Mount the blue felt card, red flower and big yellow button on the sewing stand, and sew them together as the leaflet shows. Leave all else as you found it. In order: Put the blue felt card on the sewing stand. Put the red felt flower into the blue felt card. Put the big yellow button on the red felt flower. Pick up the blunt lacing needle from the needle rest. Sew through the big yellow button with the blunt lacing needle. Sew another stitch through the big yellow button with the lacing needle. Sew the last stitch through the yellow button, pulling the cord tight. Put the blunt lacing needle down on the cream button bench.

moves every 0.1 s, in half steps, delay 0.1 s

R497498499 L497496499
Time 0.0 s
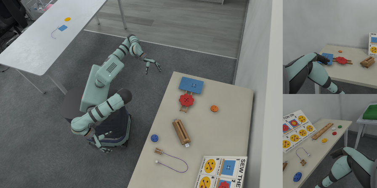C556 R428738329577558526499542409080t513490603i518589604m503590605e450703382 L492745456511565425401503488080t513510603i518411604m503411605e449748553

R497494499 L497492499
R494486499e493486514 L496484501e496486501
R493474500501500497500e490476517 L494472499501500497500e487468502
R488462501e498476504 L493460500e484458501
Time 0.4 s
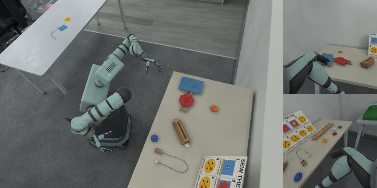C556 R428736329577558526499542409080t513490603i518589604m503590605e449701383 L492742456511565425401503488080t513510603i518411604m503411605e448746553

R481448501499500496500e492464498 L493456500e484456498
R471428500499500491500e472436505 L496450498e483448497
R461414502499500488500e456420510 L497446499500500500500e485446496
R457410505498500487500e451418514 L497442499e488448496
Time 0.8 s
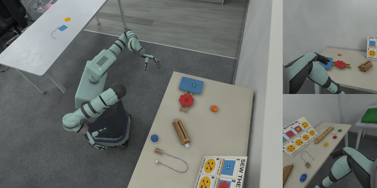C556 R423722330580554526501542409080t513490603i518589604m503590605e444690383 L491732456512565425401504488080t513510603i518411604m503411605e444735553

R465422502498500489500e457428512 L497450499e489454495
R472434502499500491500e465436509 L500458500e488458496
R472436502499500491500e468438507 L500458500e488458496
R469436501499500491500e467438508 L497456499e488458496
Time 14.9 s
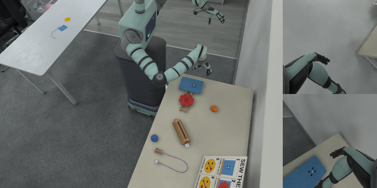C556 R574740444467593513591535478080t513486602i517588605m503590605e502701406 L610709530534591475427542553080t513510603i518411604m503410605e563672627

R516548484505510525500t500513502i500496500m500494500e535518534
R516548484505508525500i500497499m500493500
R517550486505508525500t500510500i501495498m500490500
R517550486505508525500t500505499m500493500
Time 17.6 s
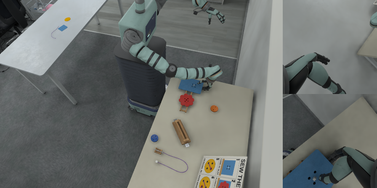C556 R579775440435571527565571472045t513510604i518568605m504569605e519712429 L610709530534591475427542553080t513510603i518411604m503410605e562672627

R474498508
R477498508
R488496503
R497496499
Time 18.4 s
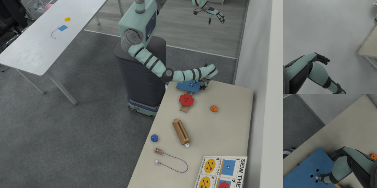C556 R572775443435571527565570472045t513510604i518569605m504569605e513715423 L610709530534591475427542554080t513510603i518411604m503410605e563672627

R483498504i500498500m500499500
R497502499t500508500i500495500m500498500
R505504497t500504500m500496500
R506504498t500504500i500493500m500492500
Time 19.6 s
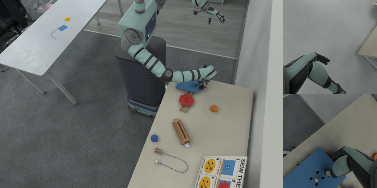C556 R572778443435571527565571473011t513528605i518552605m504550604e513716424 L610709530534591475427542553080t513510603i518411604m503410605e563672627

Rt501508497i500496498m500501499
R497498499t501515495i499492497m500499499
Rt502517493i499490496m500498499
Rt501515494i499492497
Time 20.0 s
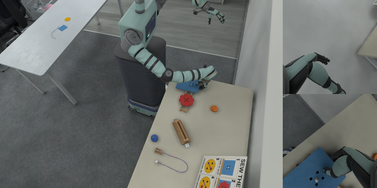C556 R572779443435571527565571473006t513530604i517549604m504548604e513716424 L610709530534591475427542553080t513510603i518411604m503410605e563672627

Rt502515494i500492497m500498499
Ri500493498
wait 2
R496480501
R489460502
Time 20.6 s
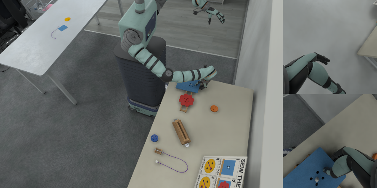C556 R572778443434570527565571473005t513530604i517548604m504548603e513716425 L610709530534591475427542553080t513510603i518411604m503410605e563672627

R486452505
R483450504t501512496m500498499
R480448506i500494498m500497499
R475444510
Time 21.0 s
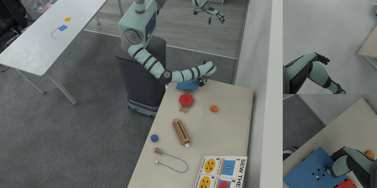C556 R569768444435571527566570472001t513534603i517547604m504548603e511712419 L610709530534591475427542554080t513510603i518411604m503410605e562672627

R469442511m500496499
R465442512500500500500t501511496
R468444507499498491500
R474446501495496482500t501512495
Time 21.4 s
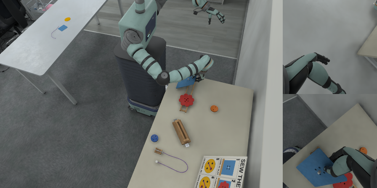C556 R563756446437573526567569472000t513534603i518546604m504546603e507706412 L610709530534591475427542554080t513510603i518411604m503410605e562672627

R477448494492494474500i499494498
R480450492490492471500
R482452491490492468500
R483452490490492468500e457498476
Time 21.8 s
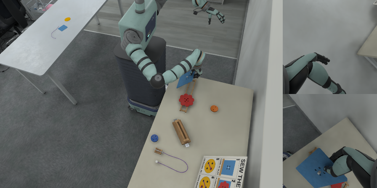C556 R559746445453586518581551472000t513534603i517546604m504546603e499702404 L610709530534591475427542554080t513510603i518411604m503410605e562672627

R483454490490492468500
R482454488490494468500
R482452488490494468500
R483454490488492467500
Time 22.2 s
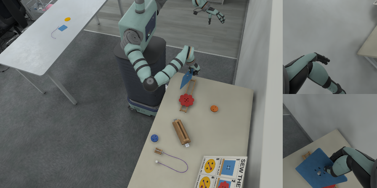C556 R556736442476597509593526473000t513534603i517546604m504546603e488700399 L610709530534591475427542554080t513510603i518411604m503410605e563672627

R483456490488492467500
R484458491490494471500
R489474495495496482500
R494490499
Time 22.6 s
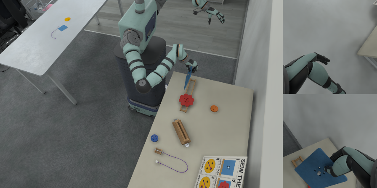C556 R554728440499600500597501477000t513534603i517546604m504546603e479699395 L610709530534591475427542554080t513510603i518411604m503410605e563672627

Rt500512495m500496498
R500498500500500500500
hold
hold
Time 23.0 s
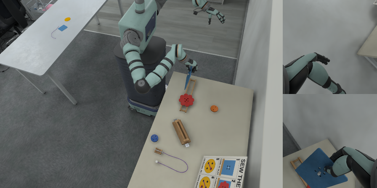C556 R554727439500600500598500478000t513534603i517546604m503546603e477699395 L610709530534591475427542554080t513510603i518411604m503410605e563672627

R496496501
hold
hold
hold
R486496461498490497500
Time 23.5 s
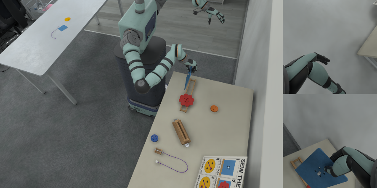C556 R554727439500600500597500478000t513534603i517546604m503546603e477699395 L610709530534591475427542554080t513510603i518411604m503410605e563672627

R474496421497478495500e411496485
R468494406496474493500e401490489
R468494406496476493500e410482495
R469494408494476494500
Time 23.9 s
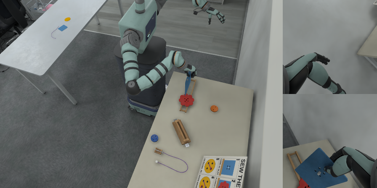C556 R550727426503600498600497491000t513534603i517546604m503546603e461697392 L610709530534591475427542554080t513510603i518411604m503410605e563672627

R473496410494476494500
R473496410494476494500
R472494408494476494500e458492506
R470494409494474494500e468508507
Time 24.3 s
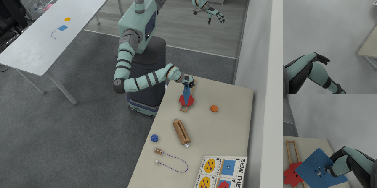C556 R544726405508600496599492510000t513534603i517546604m503546603e445691393 L610709530534591475427542554080t513510603i518411604m503410605e563672627

R470496409494476494500e480518506
R471498414492478496500
R472500420493480497500
R477504426496484498500
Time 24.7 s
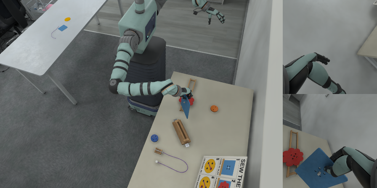C556 R538726384514599494595488528000t513534603i517546604m503546603e440694394 L610708530534591475427542554080t513510603i518411604m503410605e563672627

R480506434497490499500
R481510443497494499500
R483514449t499511496i500495498
R485512452
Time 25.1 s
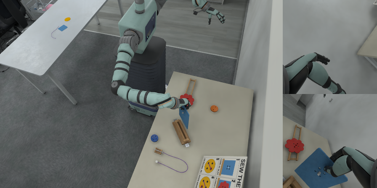C556 R534728369516599494592487536000t513534603i517546604m503546603e443698394 L610709530534591475427542554080t513510603i518411604m503410605e563672626

R486512458
R490506475
R496500491
hold
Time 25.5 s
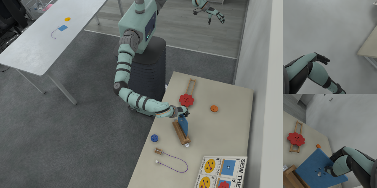C556 R531731359516599494592487536000t512533604i517546604m503546603e446700394 L610709530534591475427542554080t513510603i518411604m503410605e563672627

R499496503498500501500
hold
hold
hold
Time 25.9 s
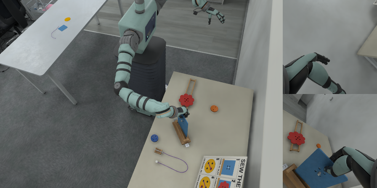C556 R531731359515599493592488537000t512533604i517546604m503546603e446700394 L610709530534591475427542554080t513510603i518411604m503410605e563672627

hold
Rt500512495i500495499m501495498
R498496504
R499496506
hold
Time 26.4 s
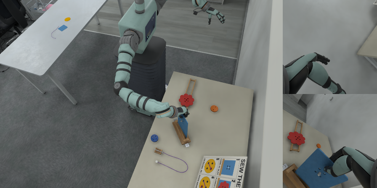C556 R531731359515599493592488537000t512533604i517546604m504546603e446700394 L610709530534591475427542554080t513510603i518411604m503410605e563672627

hold
hold
R498500501503502498500
R496506501508506497500
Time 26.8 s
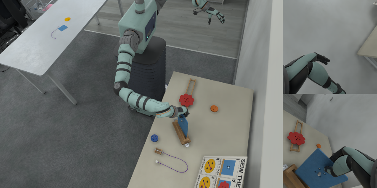C556 R531731359516599494592488536000t512533604i517546605m504546603e446700394 L610709530534591475427542554080t513510603i518411604m503410605e563672627

R497508502
R498510504t501513495
R498512501
R498514501
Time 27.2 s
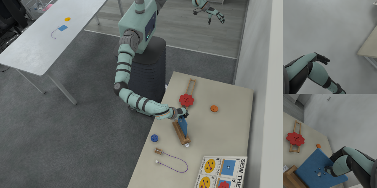C556 R531734360517599496593486534000t512533604i517546605m504545603e446702394 L610709530534591475427542554080t513510603i518411604m503410605e563672627

R499512506
R497508507
R498504504503500501500
R499502498508500502500
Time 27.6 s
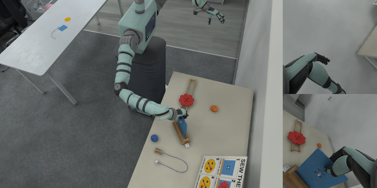C556 R531737360516599497593486534000t513533604i517546605m504545603e445703395 L610709530534591475427542554080t513510603i518411604m503410605e563672627

R500500493508500502500
R503500491508500502500
R504502488509500503500
R502502489509500503500
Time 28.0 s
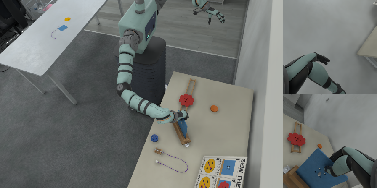C556 R531738358515599504593485533000t513533604i517546605m504546603e449704394 L610709530534591475427542554080t513510603i518411604m503410605e563672627

R502504492507500503500
R502504492504500502500
R501510494504500502500
R499512498
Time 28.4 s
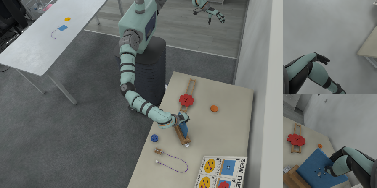C556 R532740356513599509593485532000t513533604i517546605m504545603e455704394 L610709530534591475427542554080t513510603i518411604m503410605e563672627

R498506501
hold
hold
hold
Rt500506498i500497499m500497499
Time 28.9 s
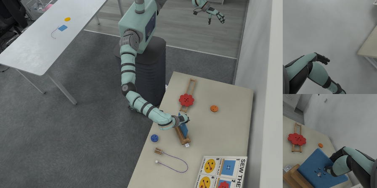C556 R532742355512599510594485532000t513533604i517546605m504546603e456705394 L610709530534591475427542554080t513510603i518411604m503410605e563672627

Rt499500500i500499500m500499500
Rt500499500i500501500m500501500
Rt500499500i500502500m500502500
Rt500499500i500503500m500503500
Rt500498500i500503500m500503500
Rt500491500i500509500m500509501
Rt500491500i500509500
